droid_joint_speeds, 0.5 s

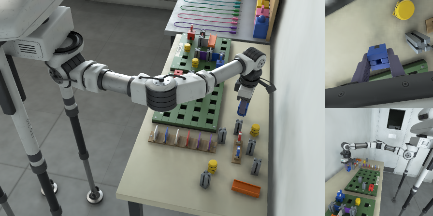R joints 21 95 -94 71 -84 88 -120, 849 157 886, 0 1 -100, -19 -98 -1, 33. Torso joints 606. Base. Camera 760 -872 1807, -16 71 -69, 98 22 0

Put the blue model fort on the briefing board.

[0.25, 0.11, 0.03, 0.43, 0.09, 0.01, 1.20, 1.00, 0.000, 0.000, 0.000, 0.000]
